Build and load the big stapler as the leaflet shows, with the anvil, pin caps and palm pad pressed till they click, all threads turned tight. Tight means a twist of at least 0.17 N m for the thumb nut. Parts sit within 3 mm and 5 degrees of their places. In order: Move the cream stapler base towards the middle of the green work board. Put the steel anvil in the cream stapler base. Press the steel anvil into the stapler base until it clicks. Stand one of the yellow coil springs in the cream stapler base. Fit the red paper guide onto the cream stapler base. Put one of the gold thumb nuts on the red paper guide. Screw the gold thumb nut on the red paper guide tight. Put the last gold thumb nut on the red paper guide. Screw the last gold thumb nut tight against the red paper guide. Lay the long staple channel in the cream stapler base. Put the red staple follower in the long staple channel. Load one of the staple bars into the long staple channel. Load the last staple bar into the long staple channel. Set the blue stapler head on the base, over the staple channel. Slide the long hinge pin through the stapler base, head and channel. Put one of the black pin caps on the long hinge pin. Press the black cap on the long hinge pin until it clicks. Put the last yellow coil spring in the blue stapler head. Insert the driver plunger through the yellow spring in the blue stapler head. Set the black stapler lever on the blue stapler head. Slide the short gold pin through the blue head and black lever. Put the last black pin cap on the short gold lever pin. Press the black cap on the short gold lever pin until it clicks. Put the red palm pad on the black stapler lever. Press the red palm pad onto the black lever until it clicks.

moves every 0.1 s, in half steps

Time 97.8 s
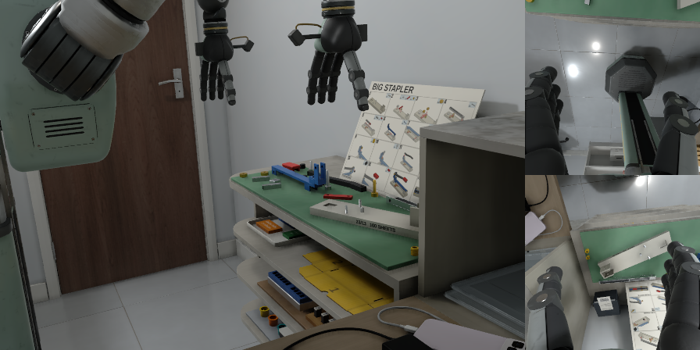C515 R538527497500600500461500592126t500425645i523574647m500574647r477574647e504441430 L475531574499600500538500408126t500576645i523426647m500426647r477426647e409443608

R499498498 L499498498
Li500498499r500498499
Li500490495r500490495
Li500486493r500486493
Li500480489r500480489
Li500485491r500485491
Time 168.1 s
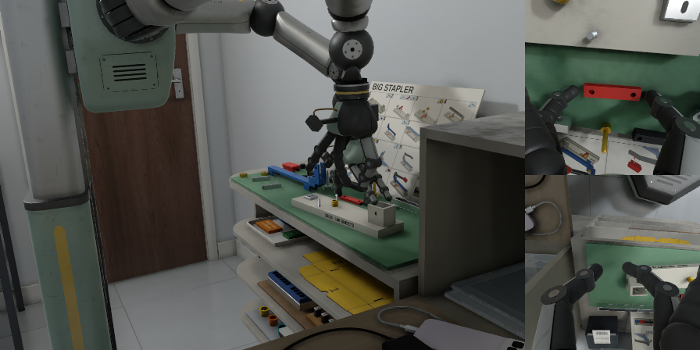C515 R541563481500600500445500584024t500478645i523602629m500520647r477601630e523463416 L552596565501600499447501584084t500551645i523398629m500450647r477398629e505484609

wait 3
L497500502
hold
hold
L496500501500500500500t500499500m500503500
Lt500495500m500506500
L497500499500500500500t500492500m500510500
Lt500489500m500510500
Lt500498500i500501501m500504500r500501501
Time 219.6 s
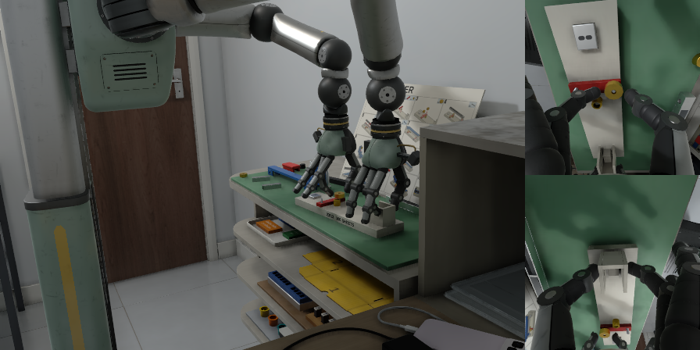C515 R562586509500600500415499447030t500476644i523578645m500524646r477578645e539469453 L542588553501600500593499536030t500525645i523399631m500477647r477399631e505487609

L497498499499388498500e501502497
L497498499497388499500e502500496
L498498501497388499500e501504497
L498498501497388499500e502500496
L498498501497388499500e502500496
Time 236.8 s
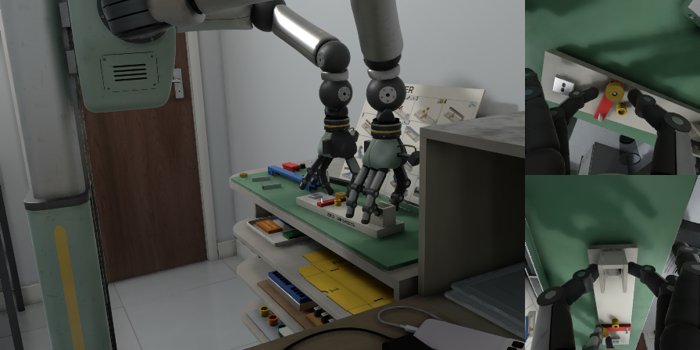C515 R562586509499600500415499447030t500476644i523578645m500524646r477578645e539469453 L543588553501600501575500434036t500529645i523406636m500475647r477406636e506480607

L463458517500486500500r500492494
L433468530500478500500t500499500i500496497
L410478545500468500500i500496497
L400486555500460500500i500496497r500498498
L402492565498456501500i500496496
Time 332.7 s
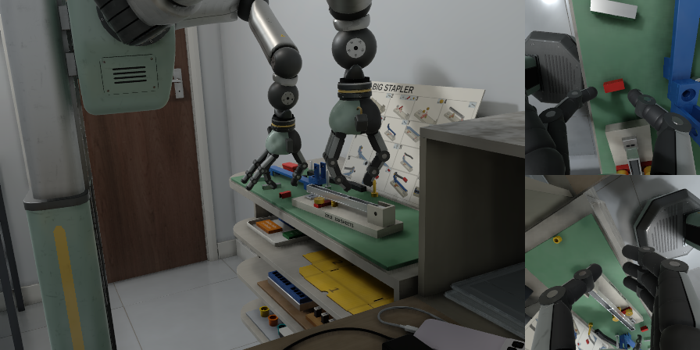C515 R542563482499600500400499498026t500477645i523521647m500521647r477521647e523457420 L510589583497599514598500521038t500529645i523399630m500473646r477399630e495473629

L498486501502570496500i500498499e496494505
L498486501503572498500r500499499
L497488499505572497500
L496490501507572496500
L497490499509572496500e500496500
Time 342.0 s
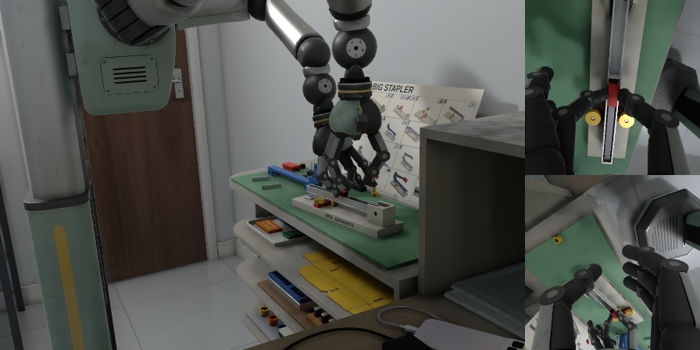C515 R542563482499600500400499498026t500477645i523521647m500521647r477521647e523457420 L542584538515597479416501446008t500514644i523422645m500489645r477416643e504474611

L501500497
L501498497
L501498497
hold
hold
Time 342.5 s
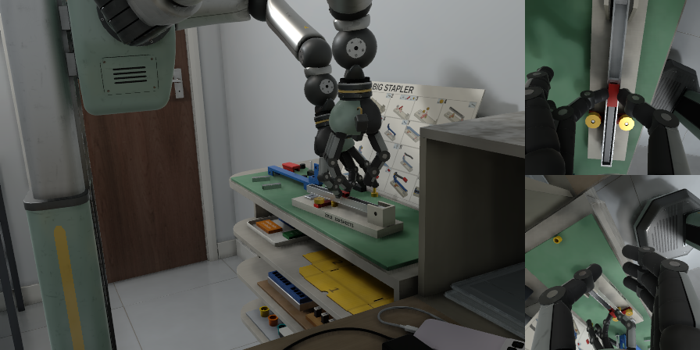C515 R542563482499600500400499498026t500477645i523521647m500521647r477521647e523457420 L542584537515597479416501446008t500514644i523422645m500489645r477416643e505474610

hold
Lt500496499m500507498r500497499
Lt500499500m500501500r500499500
Lt500501500m500499500
Lr500502501
Lt500501499m500500499r500501500
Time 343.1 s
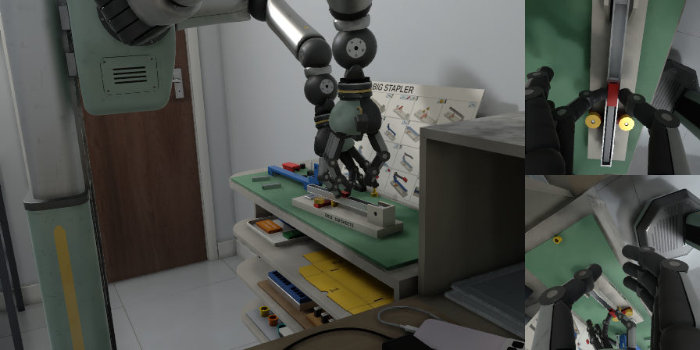C515 R542563482499600500400499498026t500477645i523521647m500521647r477521647e523457420 L542584537515597479416501446011t500516645i523422645m500487646r477416643e505474610

Lt500502500i500498499m500499500r500499500
Lt500504500i500495498m500496500r500496498
L498494501t500504500r500496498
L497478502i500491495r500493496e499480498
L493458507500498500500t500502500i500488493m500497501r500490493e494468506
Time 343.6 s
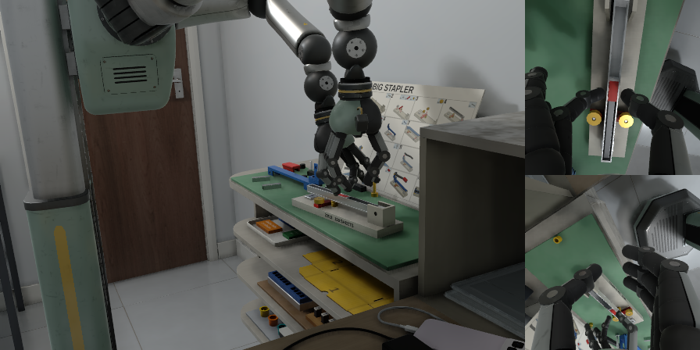C515 R542563482499600500400499498026t500477645i523521647m500521647r477521647e523457420 L542581538515597479416501446019t500520644i523415642m500483646r477411640e504472610

L484446527501492502500i500485489
L472446552502484506500i500489492m500498501r500494496
L459458583501476509500r500496496
L449472604502472511500r500495496
L443484610502468511500r500493494
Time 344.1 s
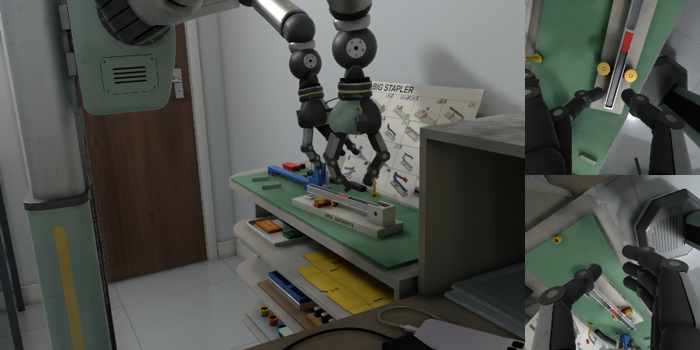C515 R542563482499600500400499498026t500477645i523521647m500521647r477521647e523457420 L532570557513598483428497431021t500520645i523405636m500481647r477401632e496463625

L445490609504466509500i500495496
L445496609505464511500i500496497
L447498608505464511500i500496497e438492565
L447500608507464510500i500496496e436492559
L445500606507462510500i500496496e434498556
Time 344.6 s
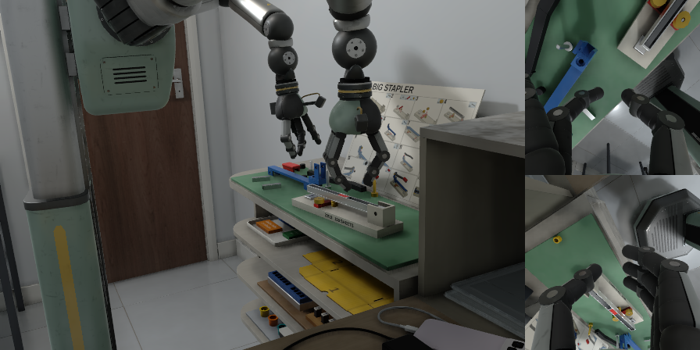C515 R542563482499600500400499498026t500477645i523521647m500521647r477521647e523457420 L518569586508599491456496410021t500521645i523401633m500481647r477399630e478461645

L445500609507462510500
L445502606506462508500r500498498e419524559
L445506609507464507500e417532553
L444512607507466507500
L447522608509466506500
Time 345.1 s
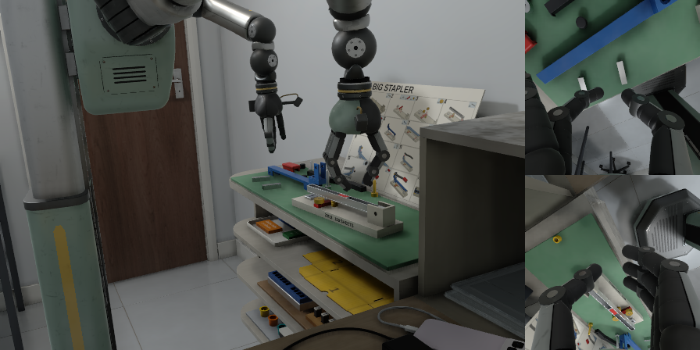C515 R542563483499600500400499498026t500477645i523521647m500521647r477521647e523457420 L503572615503600498489498401022t500521645i523402633m500481647r477399631e455467660

L451536600508470504500
L461552574508476504500e451546520
L473562547507480503500e484542508
L489554519504488502500e504534502
L498540504e513528498
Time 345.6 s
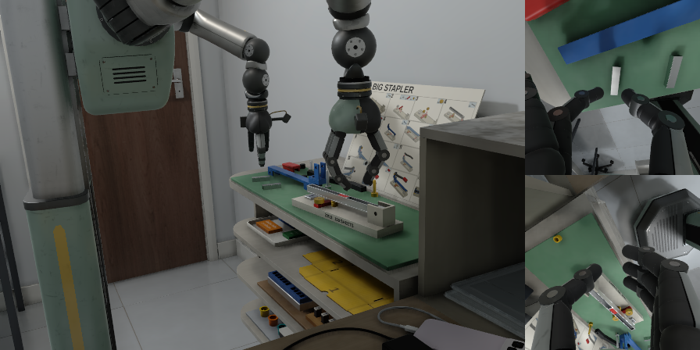C515 R542562483499600500400499498026t500477645i523521647m500521647r477521647e523457420 L496584630500600503507503400022t500521645i523402633m500481647r477399631e444476665

L499524498e511522498
Le506508498
L499498498
hold
hold
hold
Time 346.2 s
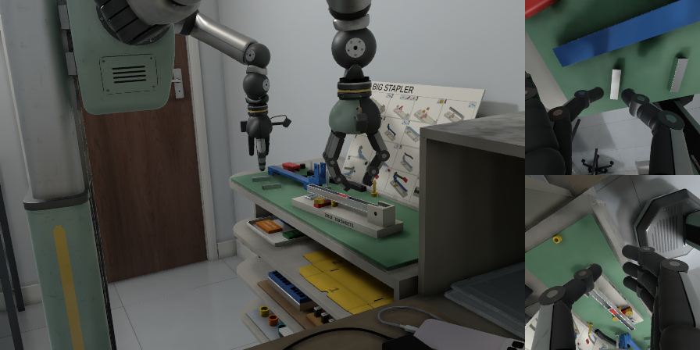C515 R542563483499600500400499498026t500477645i523521647m500521647r477521647e523457420 L496587630500600503507503400022t500521645i523402633m500481647r477399631e444479665

L499498496
hold
hold
hold
L496510498
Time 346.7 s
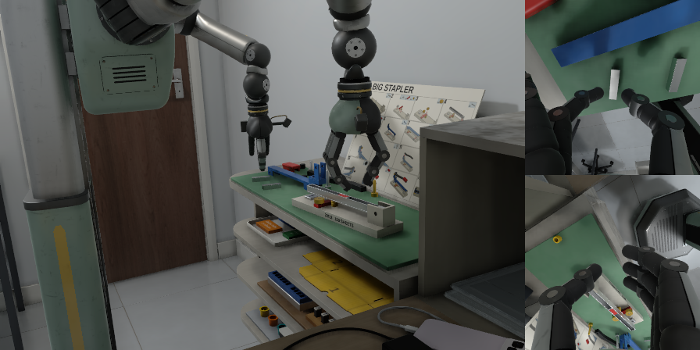C515 R542563483499600500400499498026t500477645i523521647m500521647r477521647e523457420 L496588629500600503507503400022t500521645i523402633m500481647r477399631e444479665

L492520496
L492530496
L496534498
L497528499
L497520499
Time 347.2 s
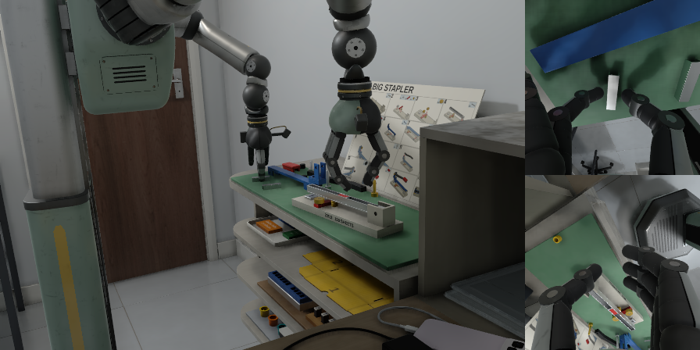C515 R542563483499600500400499498026t500477645i523521647m500521647r477521647e523457420 L495596629500600503507503400022t500521645i523402633m500481647r477399631e446482664

L499510498
hold
Lt500501501
Lt500502501
Lt500500501m500502500r500498498
L497498499t500497501m500505500
L496496501
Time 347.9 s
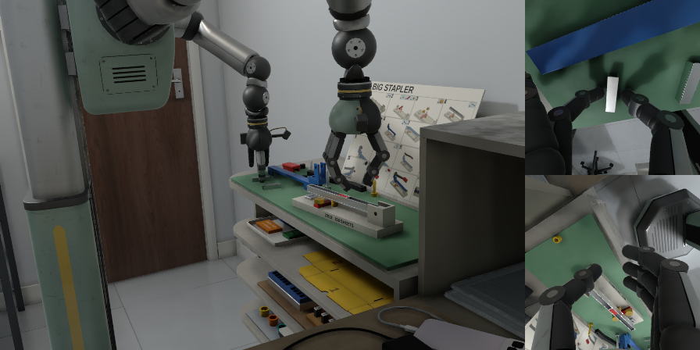C515 R542563483499600500400499498026t500477645i523521647m500521647r477521647e523457420 L495596629500600503507503400019t500519645i523402633m500483647r477399631e447483664

Lt500496500m500505500r500498498
Lt500495500m500505500
Lt500495500m500505500
L499496498t500497500m500502500
Lt500497498i500496497m500506497r500498498
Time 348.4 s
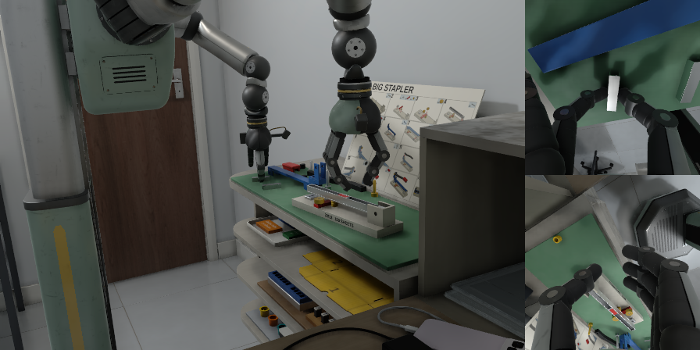C515 R542563483499600500400499498026t500477645i523521647m500521647r477521647e523457420 L495596629500600503507503400010t500515646i523402633m500487647r477400632e446483664

Lt500494497i500499499m500512495r500501501
Lt500491496i500503503m500515493r500504503
Li500506505r500506505
Lt500490496i500506505m500514494r500507505
Li500506505r500507505
